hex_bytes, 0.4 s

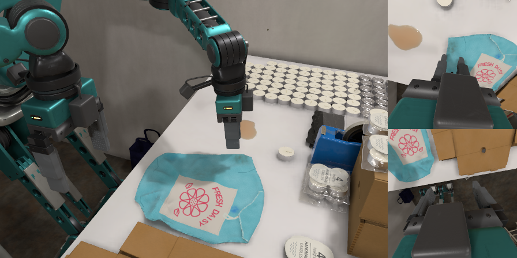R -172 351 413, 8 100 -4, -37 -1 -93, 94. L 91 462 626, 13 99 -2, -17 0 -99, 28. Camera 527, 0 57 82, 100 -1 0

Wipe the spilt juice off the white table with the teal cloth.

8008018008008008000007DF8018C1800800800B39
